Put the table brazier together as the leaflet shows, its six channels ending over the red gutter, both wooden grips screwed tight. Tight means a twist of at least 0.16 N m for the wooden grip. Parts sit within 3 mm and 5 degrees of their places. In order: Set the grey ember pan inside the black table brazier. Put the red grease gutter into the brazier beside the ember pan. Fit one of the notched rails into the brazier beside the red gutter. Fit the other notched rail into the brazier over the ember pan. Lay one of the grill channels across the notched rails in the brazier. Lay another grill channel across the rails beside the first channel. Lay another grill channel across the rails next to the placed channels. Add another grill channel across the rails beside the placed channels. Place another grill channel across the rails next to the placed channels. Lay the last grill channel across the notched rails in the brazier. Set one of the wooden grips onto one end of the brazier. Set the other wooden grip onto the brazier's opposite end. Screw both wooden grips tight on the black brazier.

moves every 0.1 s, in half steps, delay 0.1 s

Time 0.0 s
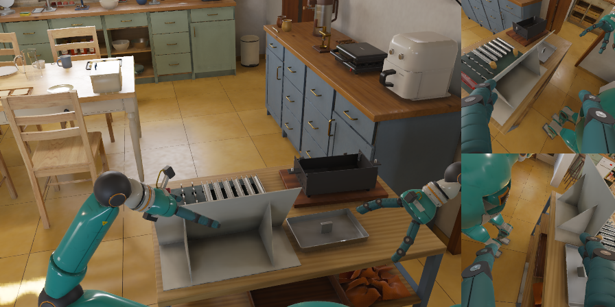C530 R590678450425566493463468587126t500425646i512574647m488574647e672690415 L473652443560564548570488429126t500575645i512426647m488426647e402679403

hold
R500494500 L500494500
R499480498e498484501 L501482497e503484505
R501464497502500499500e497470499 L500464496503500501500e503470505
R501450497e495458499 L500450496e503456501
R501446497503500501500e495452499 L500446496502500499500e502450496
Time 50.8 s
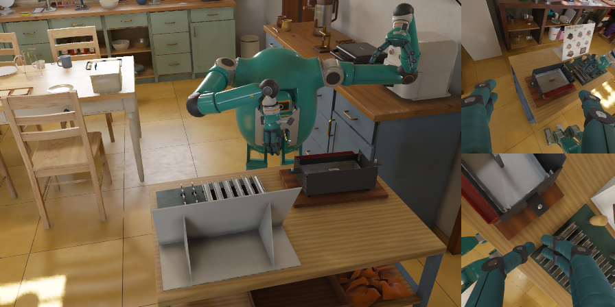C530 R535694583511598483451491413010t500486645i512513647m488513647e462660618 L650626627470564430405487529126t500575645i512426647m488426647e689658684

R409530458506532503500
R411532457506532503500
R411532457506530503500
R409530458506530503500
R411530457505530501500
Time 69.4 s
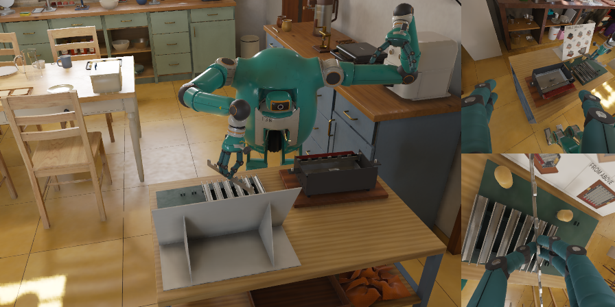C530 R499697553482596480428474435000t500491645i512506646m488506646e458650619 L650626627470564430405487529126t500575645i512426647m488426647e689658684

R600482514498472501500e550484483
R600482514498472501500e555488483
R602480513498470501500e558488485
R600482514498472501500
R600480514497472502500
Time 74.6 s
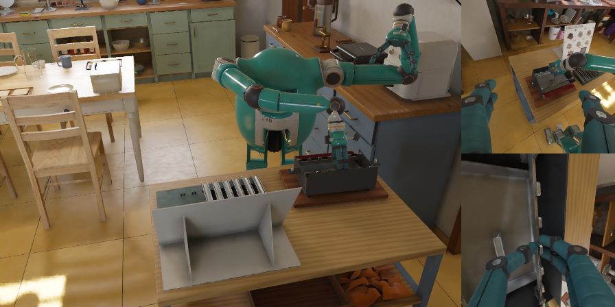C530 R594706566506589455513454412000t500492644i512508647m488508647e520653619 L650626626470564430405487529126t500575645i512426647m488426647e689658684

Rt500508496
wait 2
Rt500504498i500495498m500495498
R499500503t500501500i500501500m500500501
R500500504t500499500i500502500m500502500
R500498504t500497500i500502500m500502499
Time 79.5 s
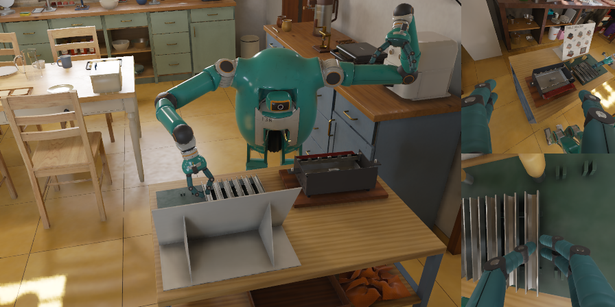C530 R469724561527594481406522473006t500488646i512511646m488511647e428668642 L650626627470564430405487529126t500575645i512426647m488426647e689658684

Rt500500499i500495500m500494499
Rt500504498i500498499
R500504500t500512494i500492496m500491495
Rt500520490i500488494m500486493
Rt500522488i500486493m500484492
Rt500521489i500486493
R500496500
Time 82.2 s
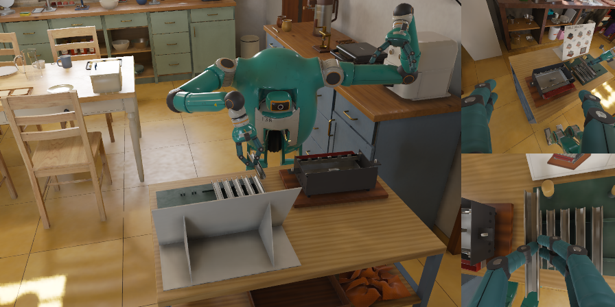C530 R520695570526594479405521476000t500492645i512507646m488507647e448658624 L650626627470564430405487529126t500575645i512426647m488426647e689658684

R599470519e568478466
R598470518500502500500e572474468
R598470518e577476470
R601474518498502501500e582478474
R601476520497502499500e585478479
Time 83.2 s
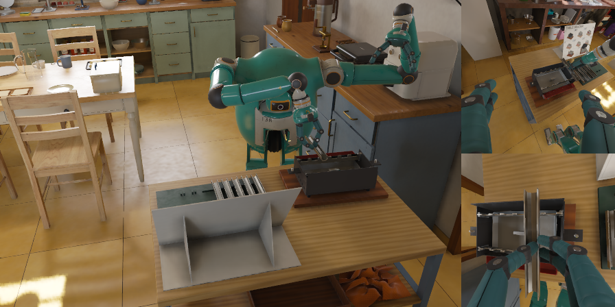C530 R573685580526594476405521478000t500492645i512507646m488507647e488649613 L649626627470564430405487529126t500575645i512426647m488426647e689658684

R599522519499502498500
R601524518499502498500e593496518
R599524519
R594522520497502499500
R575518514
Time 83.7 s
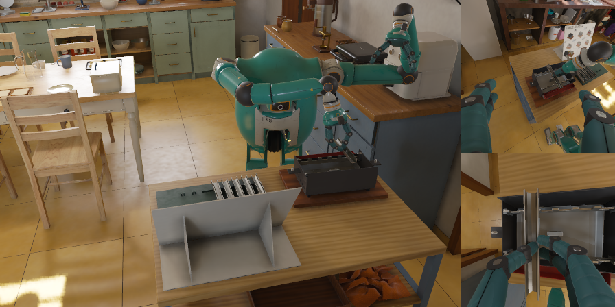C530 R601691585525594476404520480000t500492645i512507646m488507647e515649617 L650626627470564430405487529126t500575645i512426647m488426647e689658684

R556512509
R528504505
R508500502
hold
hold
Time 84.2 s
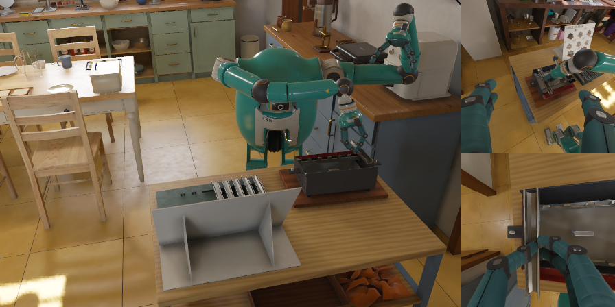C530 R613694587525594474404520481000t500492645i512507646m488507647e528649623 L650626627470564430405487529126t500575645i512426647m488426647e689658684

hold
hold
hold
R502514496
R502526492
R503530494
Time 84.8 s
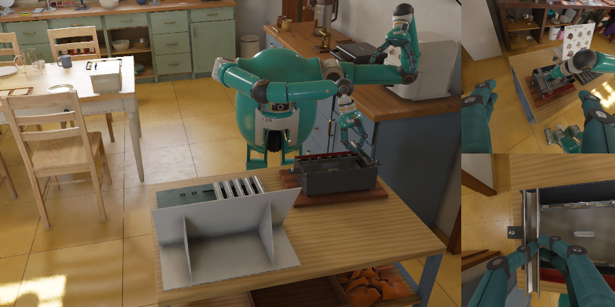C530 R613695587525593474404520480000t500492645i512507646m488507647e528650623 L650626627470564430405487529126t500575645i512426647m488426647e689658684

R502526496
R500524500
R500520500
R500510500500502500500
hold
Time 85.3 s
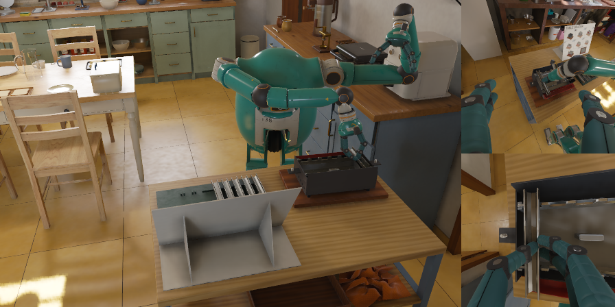C530 R614703586525593474404520480000t500492645i512507646m488507647e528654623 L650626627470564430405487529126t500575645i512426647m488426647e689658684

hold
Rt500515493i500489495m500487494
Rt500505498i500496498m500495498
R497500499t500499500i500501500m500501500
Rt500498500i500502500m500502500
R499502498501500502500t500498500i500502500m500502500
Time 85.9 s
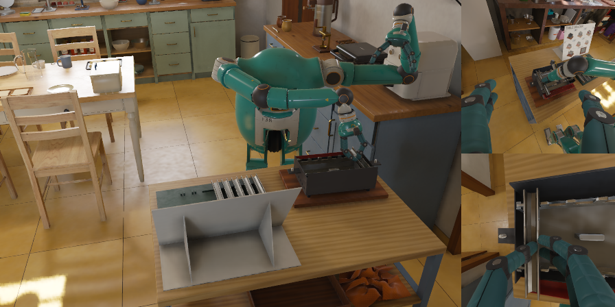C530 R614703586525593474404520481001t500490646i512508646m488508647e528655623 L650626627470564430405487529126t500575645i512426647m488426647e689658684

hold
hold
hold
R497472499
R487448498t500500499e487466494
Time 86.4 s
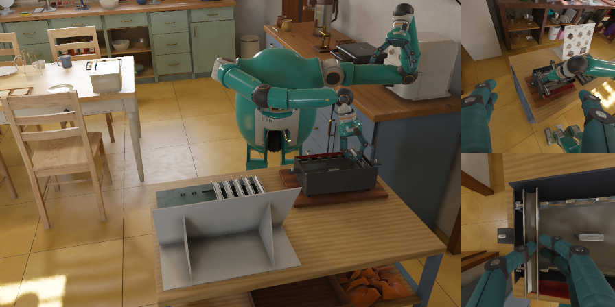C530 R613703586524594475404519481004t500489646i512510646m488510647e528654623 L650626627470564430405487529126t500575645i512426647m488426647e689658684

R454450492500498500500m500501500e449472476
R416470486t500499500i500501500e411492461
R395486482502498499500e391508459
R390494480e390512469
R390498480502498499500e391512479
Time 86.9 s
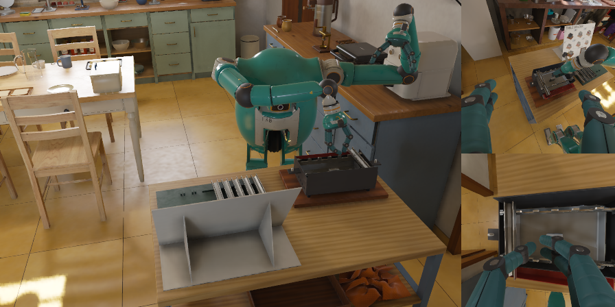C530 R591693582525594475404520480005t500488645i512510646m488511647e506651614 L649626626470564430405487529126t500575645i512426647m488426647e689658684

R392498481502496499500e395510486
R391504482
R391510482503498501500
R391512479
R392518481501498502500
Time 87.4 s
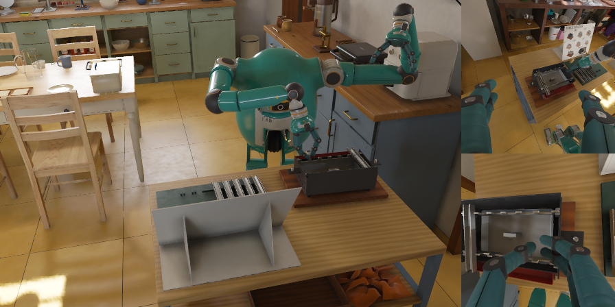C530 R562695577526594476405521478006t500488645i512511646m488511647e477656614 L650626627470564430405487529126t500575645i512426647m488426647e689658684

R395524482501496502500e411514521
R395528482e411514526
R395530482502498499500e416518530
R395532482502498499500e420520534
R395528482502498499500e427514537
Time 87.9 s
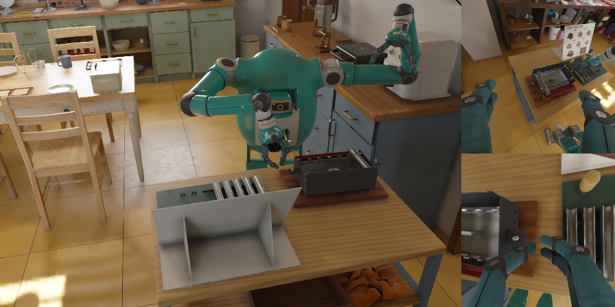C530 R536701573527594478405521476006t500488645i512511646m488511647e458660619 L650626627470564430405487529126t500575645i512426647m488426647e689658684

R397530481e433512541
R395530482501498502500
R394530480501496502500
R395532482
R395530482500498500500
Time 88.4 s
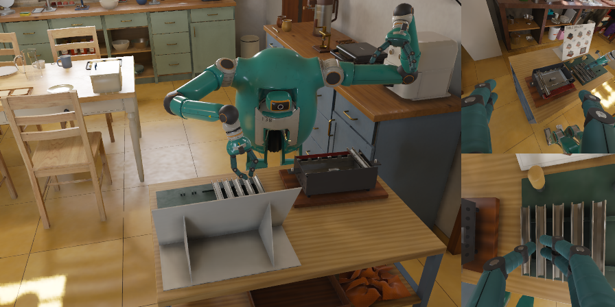C530 R507710568527594480406521474006t500488645i512511646m488511647e439663630 L650626627470564430405487529126t500575645i512426647m488426647e689658684

R398528483500498500500
R400528483500498500500
R418524485
R438518489500498500500
R467508496
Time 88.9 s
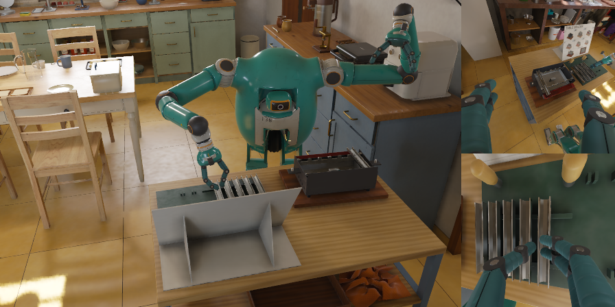C530 R482717563528594480406522472006t500488645i512511646m488511647e430666640 L649626627470564430405487529126t500575645i512426647m488426647e689658684

R490502499
hold
hold
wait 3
R502516499e501500497
R502532499503502501500
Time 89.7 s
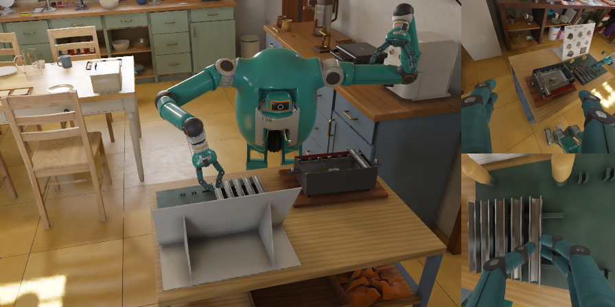C530 R479718563528594480407522472006t500488645i512511646m488511647e429666641 L650626627470564430405487529126t500575645i512426647m488426647e689658684

R500536500
R500528500t500504500i500496500m500495499
R500518500m500494499
R502506499t500499500i500495500m500494500
Rt500501500i500499500m500499500
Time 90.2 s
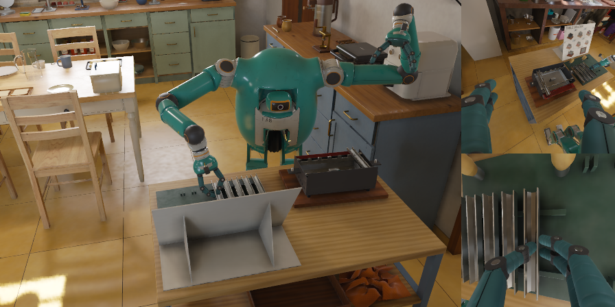C530 R479725563528594481406522473001t500490646i512508647m488508647e429668641 L650626627470564430405487529126t500575645i512426647m488426647e689658684

Rt500509496i500495497m500495497
Rt500518492i500490495m500489494
Rt500522488i500486493m500485492
R500500500t500520489
R500496500i500486493m500485492
R500484500
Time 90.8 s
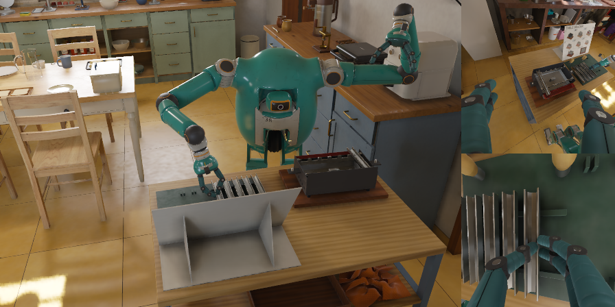C530 R480725563528594481406522473000t500491645i512507646m488507646e429668640 L650626627470564430405487529126t500575645i512426647m488426647e689658684

R500460500
R500438500
R500436500
R502446499
R500470500
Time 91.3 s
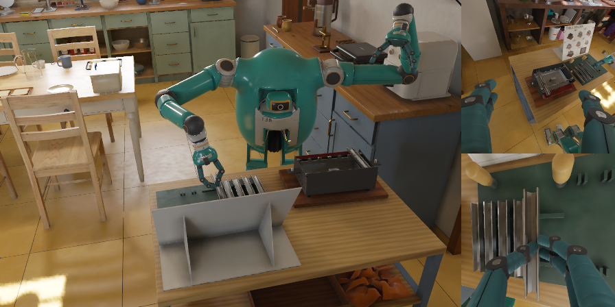C530 R479714563527594481406522473000t500491645i512507646m488507646e429664640 L650626627470564430405487529126t500575645i512426647m488426647e689658684

R500490500
hold
hold
R526490506
R554482510
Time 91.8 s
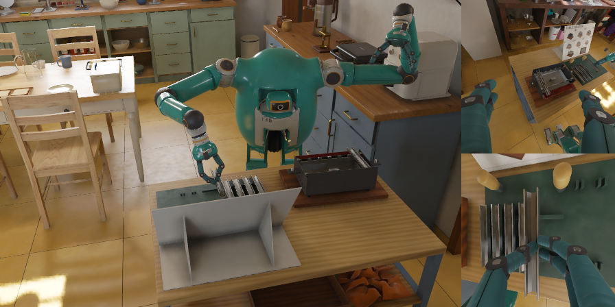C530 R480710563527594481406522473000t500491645i512507646m488507646e429662640 L649626627470564430405487529126t500575645i512426647m488426647e689658684

R578474515498502501500
R593468518e528486472
R600466517499502498500e536484466
R602466517499502498500e543486462
R601468520500502500500
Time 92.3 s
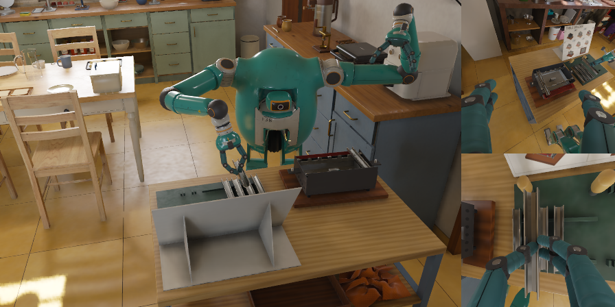C530 R506701568527594480406521474000t500491645i512507646m488507646e438659631 L650626627470564430405487529126t500575645i512426647m488426647e689658684

R601464520
R601466518500502500500
R601466518499502498500
R601466518499502498500
R601466520500502500500
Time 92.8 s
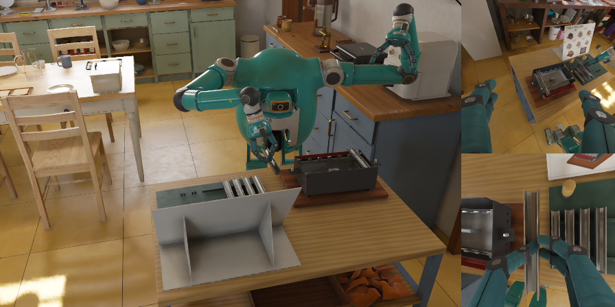C530 R531693572527594478405521476000t500491645i512506646m488507646e451656622 L650626627470564430405487529126t500575645i512426647m488426647e689658684

R601468518498502501500e578472471
R601472520497502499500e580472475
R604480521499502498500e585480479
R604492521500502500500e591488482
R605502518497502499500e593490488
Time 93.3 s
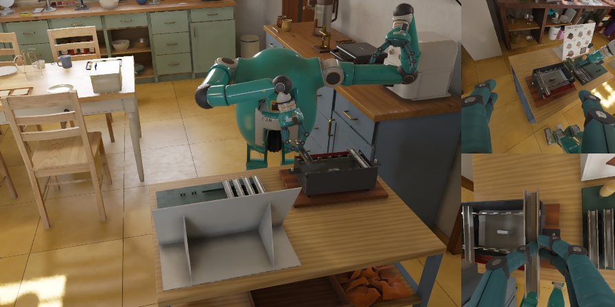C530 R559686578526594477405521477000t500491645i512506646m488507646e473650615 L650626627470564430405487529126t500575645i512426647m488426647e689658684

R605514518497502499500
R601520520499502498500
R599524519499502498500
R601528518
R598528518498502501500
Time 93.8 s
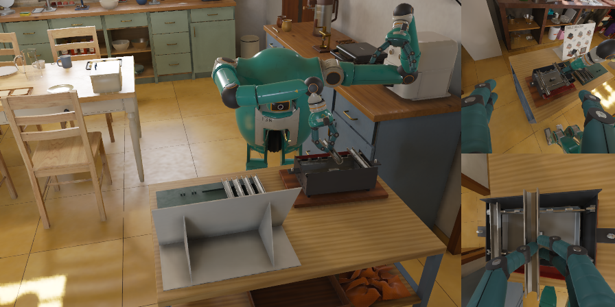C530 R587691583525594476404521479000t500491645i512506646m488507646e498650613 L650626627470564430405487529126t500575645i512426647m488426647e689658684

R581522516
R558516513499502498500e554496518
R528506505e526494508
R507500500
hold
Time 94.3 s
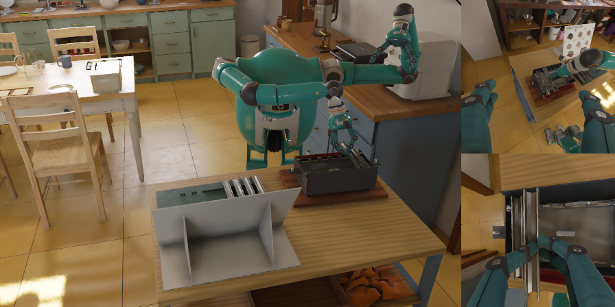C530 R603696585525594475404520481000t500491645i512506646m488507646e517650618 L650626627470564430405487529126t500575645i512426647m488426647e689658685

hold
hold
hold
hold
R501512497
R500522493498500501500
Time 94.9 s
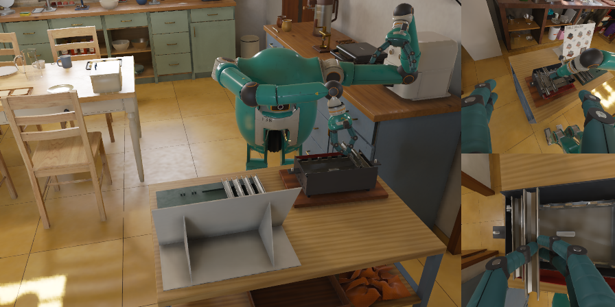C530 R603696585525593475404521480000t500491645i512506646m488507646e517650618 L650626627470564430405487529126t500575645i512426647m488426647e689658684

R500524496
R499520498
R500520500t500519490m500484492
R500518500
R500510500
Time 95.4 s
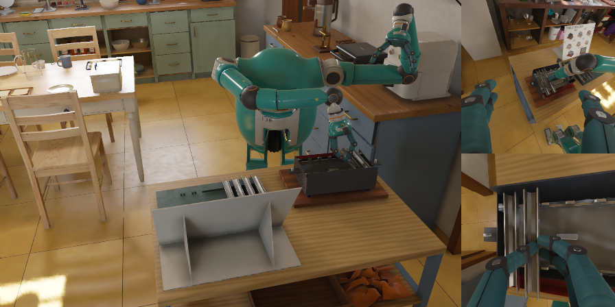C530 R604703585525593474404520480000t500491645i512506646m488507646e517654618 L650626627470564430405487529126t500575645i512426647m488426647e689658684

hold
hold
R500500500t500510495i500493497m500492496
Rt500501500i500499500m500499500
Rt500498500i500501500m500501500
Ri500502500m500502500
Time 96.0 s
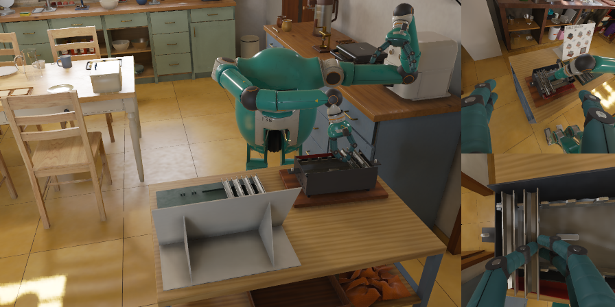C530 R604703585525593474404520480000t500490645i512507646m488508647e517654618 L650626627470564430405487529126t500575645i512426647m488426647e689658684

hold
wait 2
R497500499
hold
hold
R500500500
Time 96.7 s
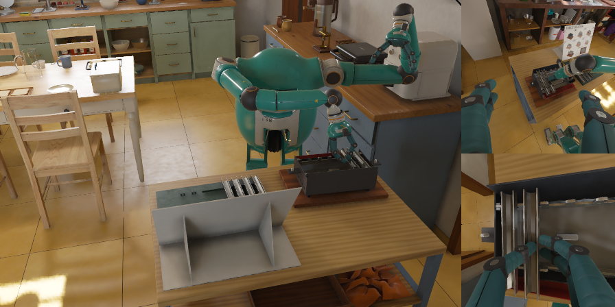C530 R603703584525593474404520480003t500489645i512509646m488509646e517655618 L650626627470564430405487529126t500575645i512426647m488426647e689658684

R500486500
R498462501
R476450495m500501500
R438460489500498500500i500501500
R410476485502498499500t500499500e413492476
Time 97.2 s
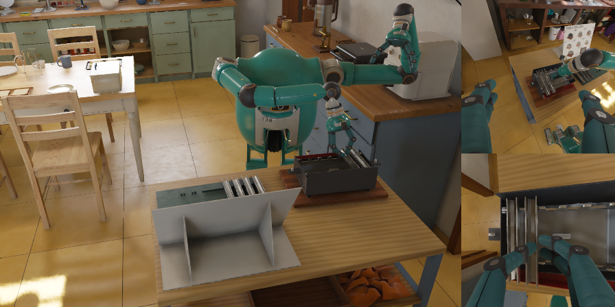C530 R600696584525593474404520480003t500489645i512509646m488510646e515651617 L650626627470564430405487529126t500575645i512426647m488426647e689658684

R399488482503498501500i500502500m500501500e403498480
R398496483503498501500e402506487
R398500483e402510494
R398502483500498500500e404510502
R398510483503496501500e407514507
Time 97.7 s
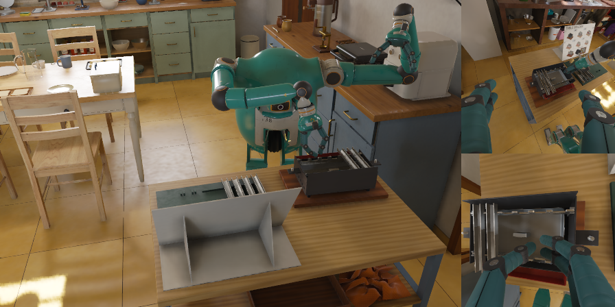C530 R572693579526593475404520479006t500488645i512511646m488511646e489652613 L650626627470564430405487529126t500575645i512426647m488426647e689658684

R398516483e410516512
R399524482503498501500e413518518
R402526482
R402530482500498500500
R402532482500496500500
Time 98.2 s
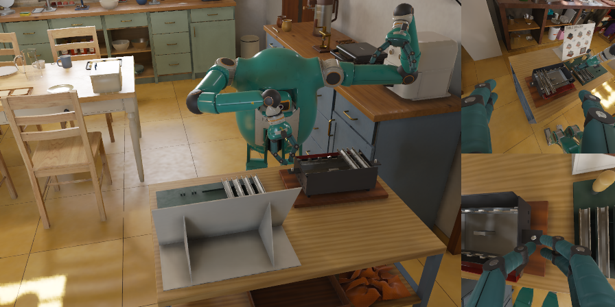C530 R542700574526594477405521476006t500488645i512511646m488511646e459658619 L650626627470564430405487529126t500575645i512426647m488426647e689658684

R402534482
R402532482503498501500
R400532483503498501500
R402532482e441506538
R402534482500498500500
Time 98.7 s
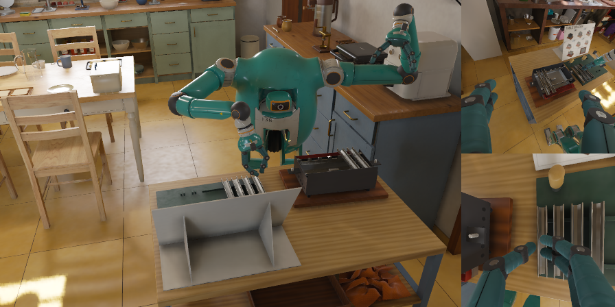C530 R517708570527594479406521474006t500488645i512511646m488511646e445662627 L650626627470564430405487529126t500575645i512426647m488426647e689658684

R403534484
R403532484503498501500
R413528485503498501500
R433522488500498500500
R458514492
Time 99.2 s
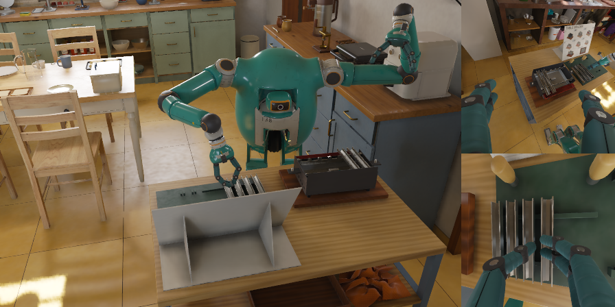C530 R491717566528594481406522473006t500488645i512511646m488511646e431664638 L650626627470564430405487529126t500575645i512426647m488426647e689658684

R485504497
R497502499
R500500500
hold
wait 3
R500516500
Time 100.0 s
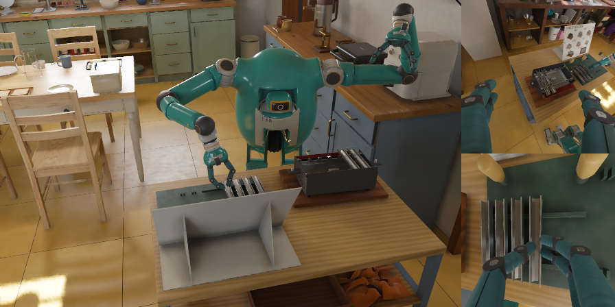C530 R489717565527594480406522473006t500488645i512511646m488511646e431665638 L650626627470564430405487529126t500575645i512426647m488426647e689658684

R499532498
R499538498
R502530499t500503500i500497500m500496500
R503518501i500496500
R501506502t500499500m500495500
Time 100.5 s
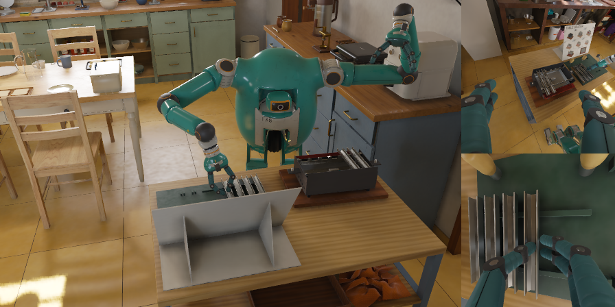C530 R489725565528594480406522473003t500489645i512510646m488509647e431668638 L650626627470564430405487529126t500575645i512426647m488426647e689658684

Ri500496500m500496500
R500502500t500501500i500501500m500499500
Rt500510497i500495498m500495498
Rt500517492i500490494m500489494
R500500500t500521489i500485493m500485492
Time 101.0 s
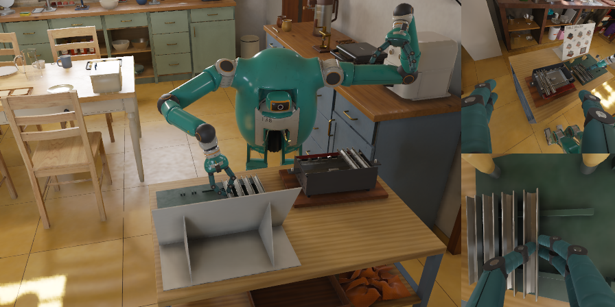C530 R489725565528594480406522473000t500490645i512507646m488507647e431668639 L650626627470564430405487529126t500575645i512426647m488426647e689658684

R500494500m500485492
R500484500m500485492
R500460500e498474497
R500440500
R502434499
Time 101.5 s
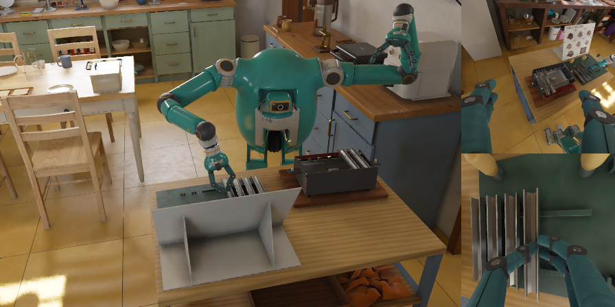C530 R489721565527594481406522473000t500491644i512506646m488506646e431666638 L649626627470564430405487529126t500575645i512426647m488426647e689658684

R500446500
R500468500
R500490500
hold
hold
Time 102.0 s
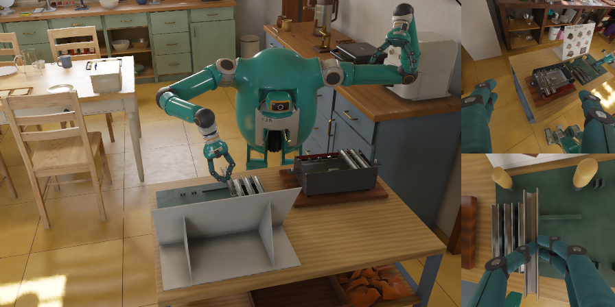C530 R489710565527594480406521473000t500491644i512506646m488506646e431661638 L650626627470564430405487529126t500575645i512426647m488426647e689658684

R526488506
R557478511
R582468515498502501500
R595464517
R601460518500502500500e547480461
